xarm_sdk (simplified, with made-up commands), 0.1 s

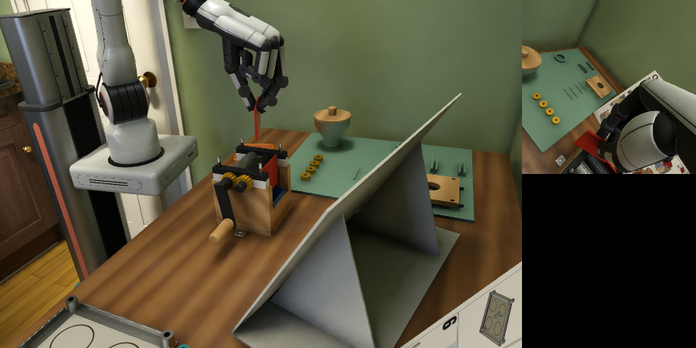R 542 -258 236, 2 0 -100, 98 19 2, 0, tips 21 56 177, 33 76 178, 9 76 178, -15 61 79, -31 59 72. Base. Camera 763 -973 463, -26 85 -46, 96 27 -6
arm.set_servo_cartesian([542.2, -257.8, 235.5, 178.8, 0.2, 100.8])
arm.set_gripper_position(0)
arm.move_thumb(21.0, 55.7, 176.6)
arm.move_index(33.3, 75.8, 178.3)
arm.move_middle(8.8, 76.1, 178.2)
arm.move_ring(-14.6, 60.8, 79.0)
arm.move_little(-31.3, 59.4, 72.0)
base.move(0.0, 0.0, 0.0)

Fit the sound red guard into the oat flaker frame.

arm.set_servo_cartesian([504.4, -285.2, 232.9, 179.7, -0.4, 103.3])
arm.move_thumb(22.3, 69.4, 172.3)
arm.move_index(31.6, 68.1, 175.5)
arm.move_middle(8.3, 69.3, 175.1)
arm.move_ring(-14.9, 61.4, 78.7)
arm.move_little(-30.6, 59.3, 72.0)
base.move(-0.1, 0.2, 0.0)
